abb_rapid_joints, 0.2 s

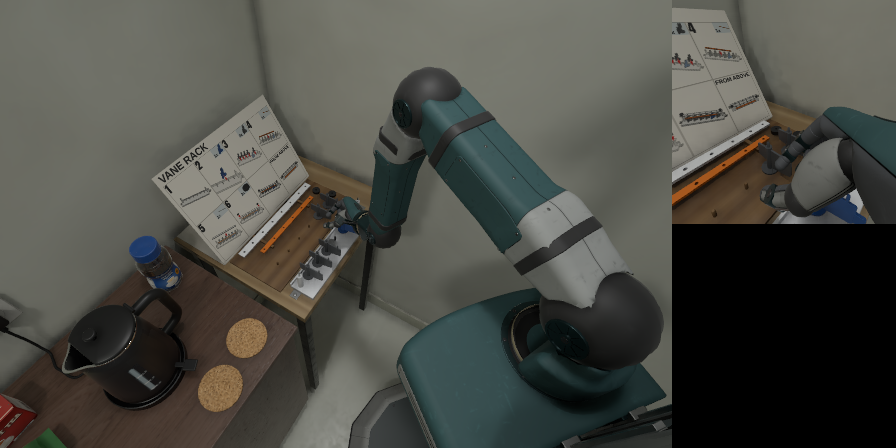R joints -12 68 111 -56 55, 601 157 87, 36 58 -73, 88 -48 5, 11, tips 15 28 125, 16 65 126, 6 44 74. Torso joints 822. Base. Camera -9 342 878, 59 -20 -79, -32 -95 0
MoveAbsJ [-12.4,68.2,111.0,-55.8,55.1], vmax, fine, tool0;
g_MoveTo 10.9;
Set_thumb [15.1,28.4,124.7];
Set_index [15.6,65.2,125.6];
Set_middle [6.1,43.5,74.0];
Set_torso [822.5];
Set_base [0.0,0.0,0.0];

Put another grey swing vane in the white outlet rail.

MoveAbsJ [-11.6,70.0,102.7,-50.6,52.0], vmax, fine, tool0;
Set_thumb [15.3,28.5,124.7];
Set_index [14.9,65.6,125.5];
Set_middle [6.1,43.6,73.3];
